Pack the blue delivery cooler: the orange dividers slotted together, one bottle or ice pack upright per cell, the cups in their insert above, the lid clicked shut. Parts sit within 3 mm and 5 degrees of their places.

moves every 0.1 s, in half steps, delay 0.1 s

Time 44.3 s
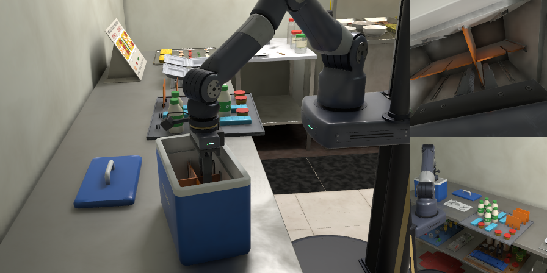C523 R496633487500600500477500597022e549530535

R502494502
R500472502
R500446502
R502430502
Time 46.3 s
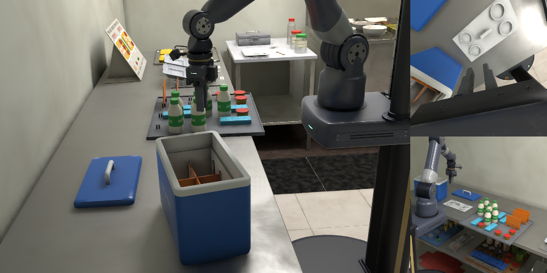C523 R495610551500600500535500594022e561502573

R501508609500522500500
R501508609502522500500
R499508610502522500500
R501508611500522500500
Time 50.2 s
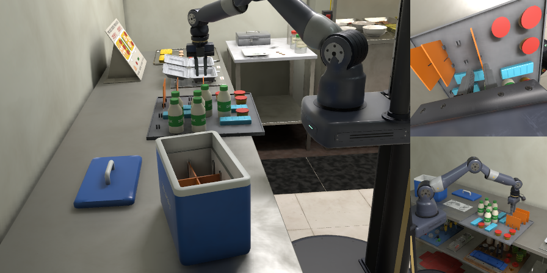C523 R495627699501600500600499500022e549536643

R504534491
R504540493
R503534497
R500520498
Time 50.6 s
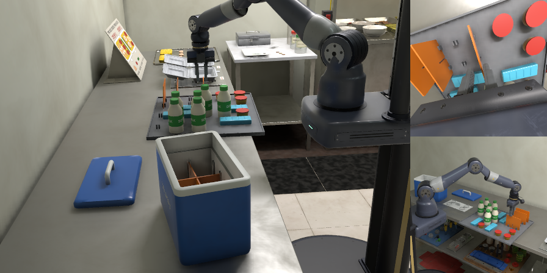C523 R495635697501600500600499500022e548538644

hold
hold
R502498498
R502498498500500502478
hold
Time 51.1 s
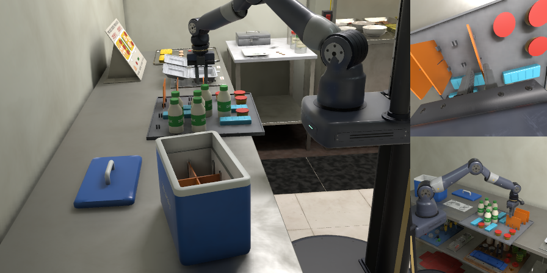C523 R495636697500600500600500500018e548538644

hold
hold
R502494500
R502472500
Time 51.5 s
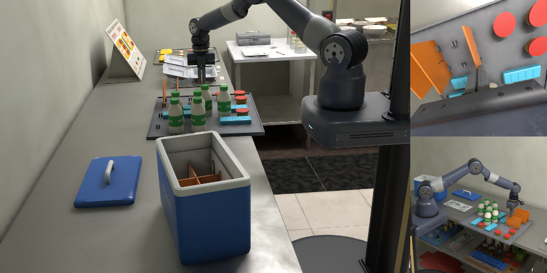C523 R495636698500600500600500500002e548538644

R502444498
R501416494500494500500
R503400488500488500500
R503394478500484500500
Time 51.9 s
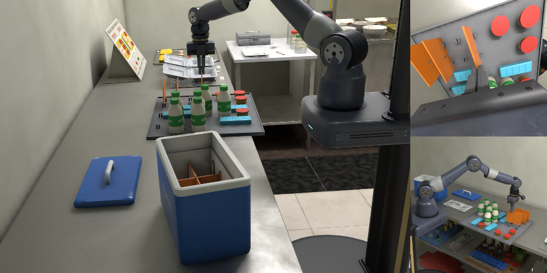C523 R495620697500600500600500505002e551531641

R503394466500482500500
R501404447500480498500
R503418431500478498500
R504438413500476500500
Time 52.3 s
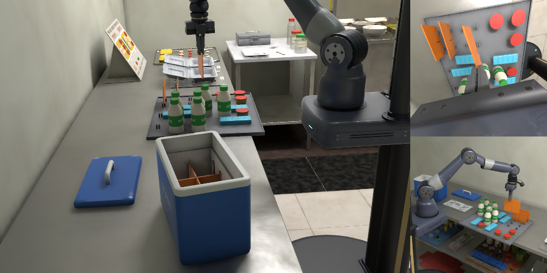C523 R495599686500600500598500519002e556518631

R505456401498476500500
R503474392498478500500
R503486390500478500500
R503492388500478500500
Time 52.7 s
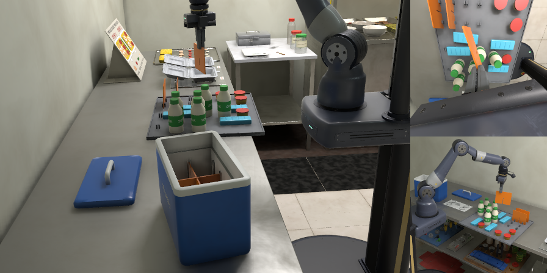C523 R496593664500600500593500536002e561507618

R503494388498478500500
R503496390498480500500
R503494390500480500500
R503494388500478500500
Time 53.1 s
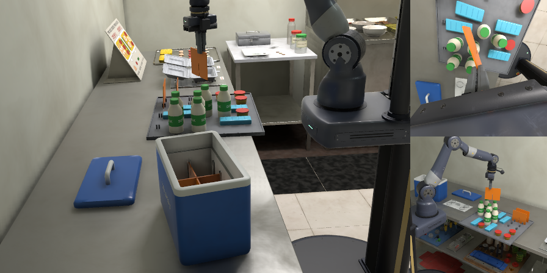C523 R496592640500600500586500550002e566500606

R503494390498478500500
R503494388498480500500
R503492390500480502500
R505494391500480502500
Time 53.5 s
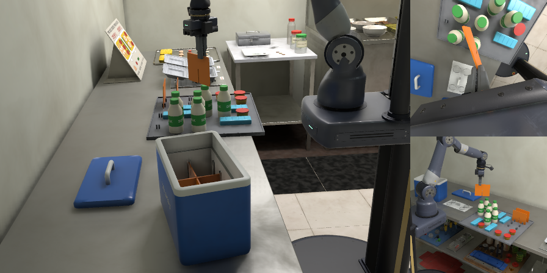C523 R496591616500600501577500564002e571497596

R505494391498478500500
R503494390498478500500
R503494390498480500500
R503494388498480500500
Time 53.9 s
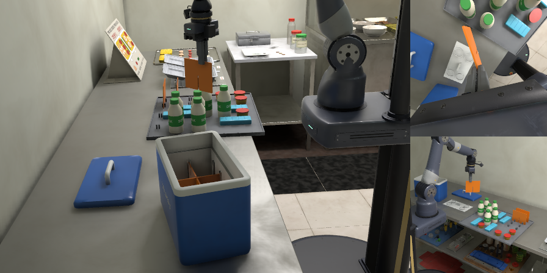C523 R497590592500600500566500575002e573495588

R503494390498478500500
R503494390500478500500
R503494390500478500500
R503494388498480500500
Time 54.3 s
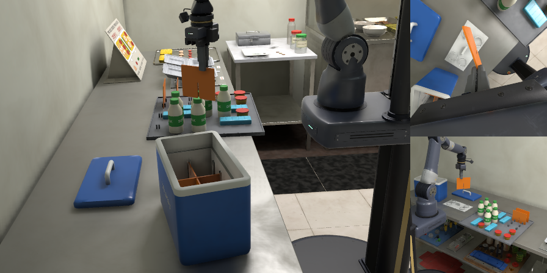C523 R497589568500600501553499585002e573495581

R503494392498480500500
R503494392498478500500
R503494390498478502500
R505494393498480502500
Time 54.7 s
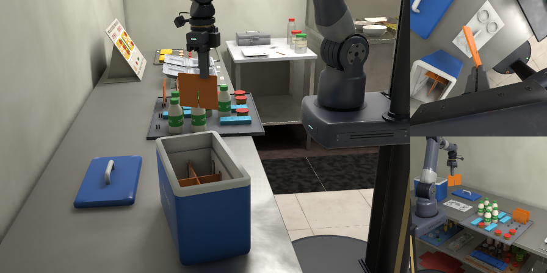C523 R498588544500600500539500592002e571497573

R505494393500480500500
R503494390500478500500
R503494390498478500500
R503494390498478500500
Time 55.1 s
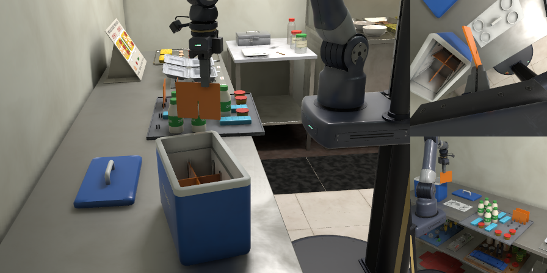C523 R498587520500600500524500597002e566501563

R505494393498480500500
R504494395500480502500
R505494393500478502500
R505494393498476500500
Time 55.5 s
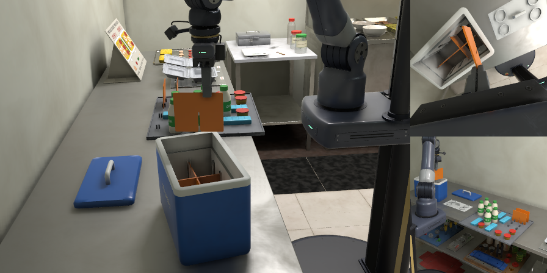C523 R499586496500600501508499600002e562509550

R502496394498476500500
R503500398498472500500
R505506411500468500500
R502508441500470502500
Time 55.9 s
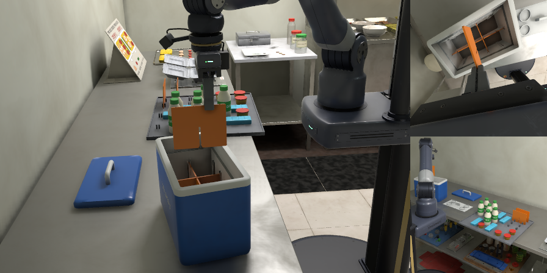C523 R499586474501600501487500599002e557522536

R502508474498478502500
R501502494498488500500
R502500500
hold
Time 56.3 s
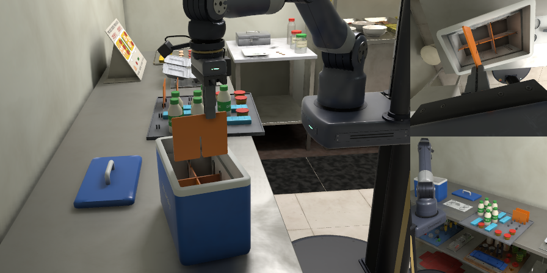C523 R499588470500600500476500597002e556525533

hold
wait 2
R501498504
R501498506
R501498506
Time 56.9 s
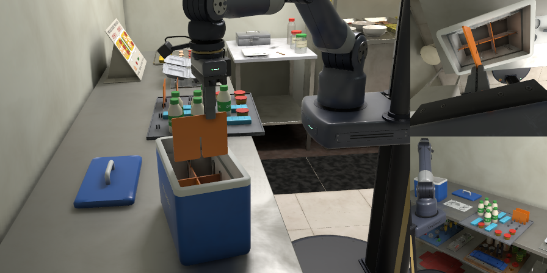C523 R499588471500600500477500597002e556525533

hold
hold
R495496503502500492500
R489498504504500482500
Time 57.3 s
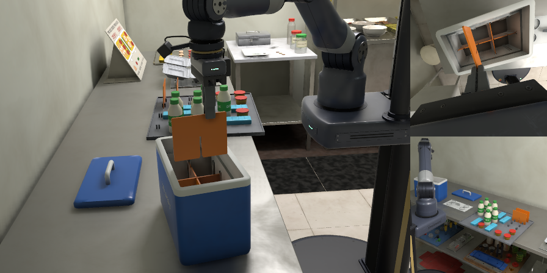C523 R499587471503600500477500597002e555527533

R489516506504500482500
R497534505503500488500
R503540505
R505540503
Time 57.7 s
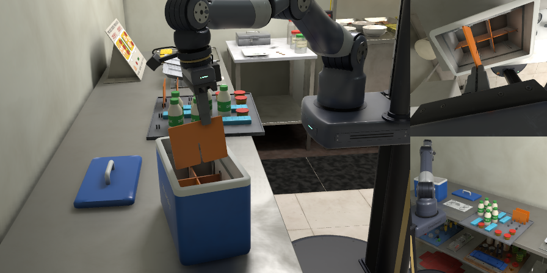C523 R497594471512599503477500597002e550535530

R503532503
R502524502
R496514501
R492508500
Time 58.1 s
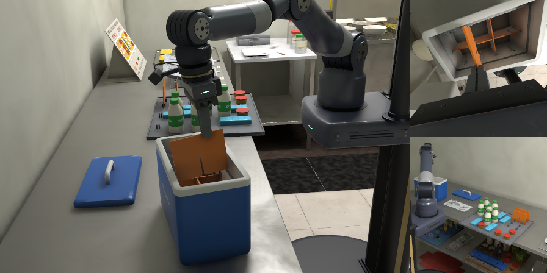C523 R497599471512599503477500597002e549535530

R498506500499500506500
R506506501497500512500
R510510502496500518500
R511516504496500518500
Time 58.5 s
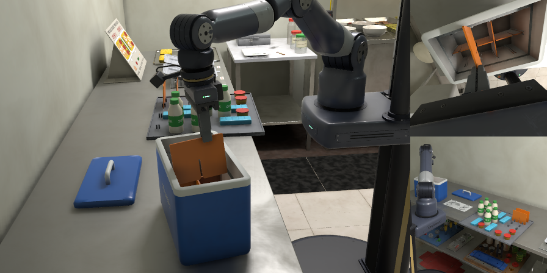C523 R498602471506600502477500597002e552531531

R509520506497500512500
R507520506
R505524503
R504528501
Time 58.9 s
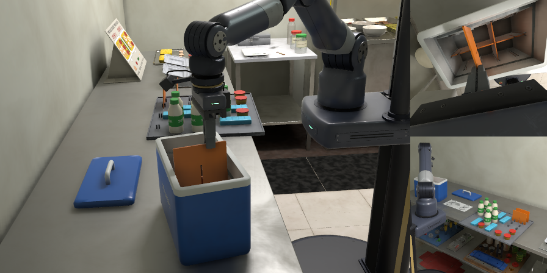C523 R499607472500600501477500597002e555527532

R502534500
R503542503
R503552503
R502560502
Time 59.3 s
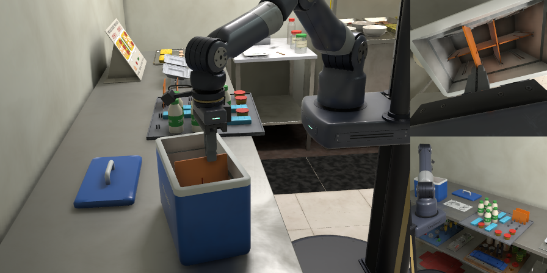C523 R499616472500600500477500597002e553530531

R502562502
R502560502
R502556502
R502548502
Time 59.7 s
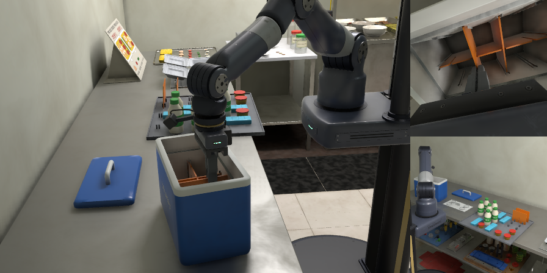C523 R499630472500600501477500597002e551536528

R502526502
hold
hold
R502500502500500500520
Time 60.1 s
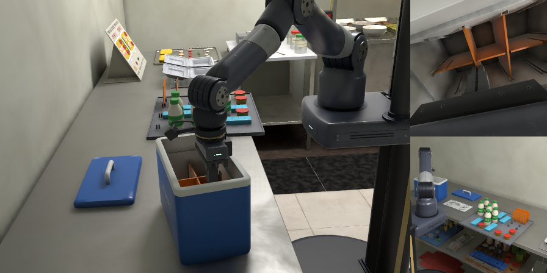C523 R499633472500600500477500597002e551537528

hold
hold
hold
R502492502
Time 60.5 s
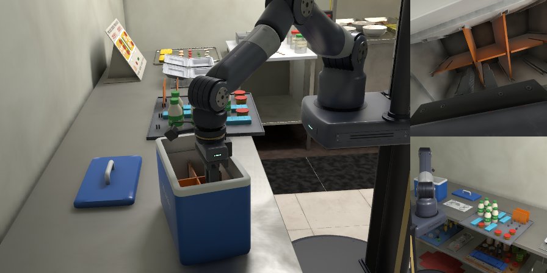C523 R499633472500600501477500597022e551537528

R502470502
R502444502
R502426502
R502422502
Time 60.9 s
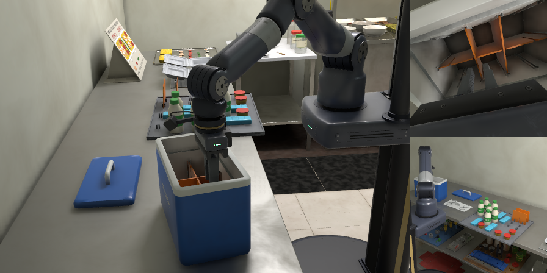C523 R499624472500600500477500597022e552533530

R501422504500502500500
R499430514500508500500
R490446545500520500500
R483470580500530500500
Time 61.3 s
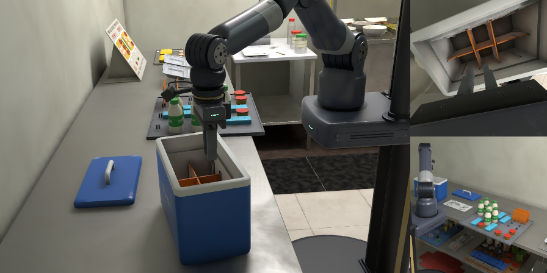C523 R498609476500600500484500599022e554526534

R478486602500534500500
R477494610500532500500
R476498611500530500500
R476500611500530500500
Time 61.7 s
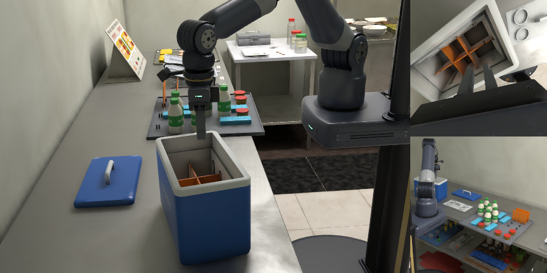C523 R493608498500600500508500600022e554516547

R476504611500530500500
R476506611500528500500
R476506611500526500500
R476506613502526500500
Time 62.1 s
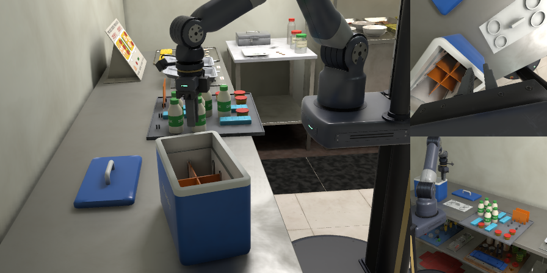C523 R487609522500600499529500596022e553511559

R476506611502526500500
R476508611500526500500
R476510611500526500500
R476510611502526500500
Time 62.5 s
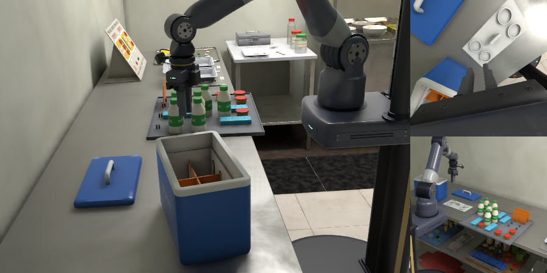C523 R482611546500600499547500588022e551509569

R476510611502524500500
R476510611500524500500
R477510610500526500500
R477510610502526500500
